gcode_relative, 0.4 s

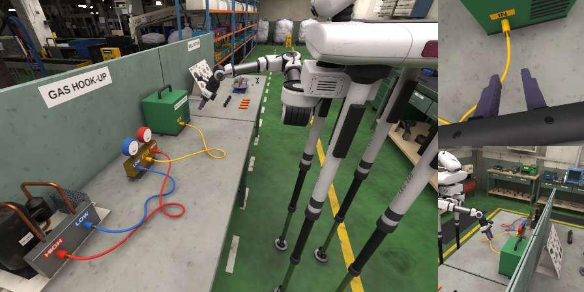R 729 -266 188, 50 0 -87, 0 -100 0, 30. Base. Camera 349 778 637, 21 -81 -55, -97 -25 -2

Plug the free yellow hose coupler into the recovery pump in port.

G91 G1 X-0.8 Y0.1 Z1.0
